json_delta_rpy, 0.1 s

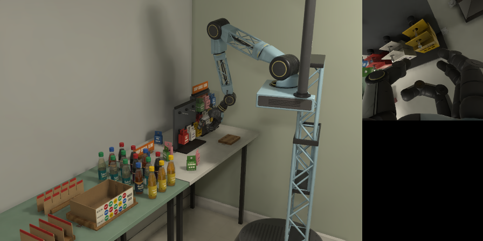R 584 -201 926, 60 7 -80, -53 -72 -45, 60, tips 0 -39 176, 30 42 178, 0 44 178, -30 -25 119. Base. Camera -190 2467 1901, 32 -90 -31, -94 -33 0

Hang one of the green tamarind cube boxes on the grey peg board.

{"arm": {"position": {"x": -3.8, "y": 18.8, "z": 2.7}, "rotation": {"roll": 0.1, "pitch": 1.6, "yaw": -2.1}}}
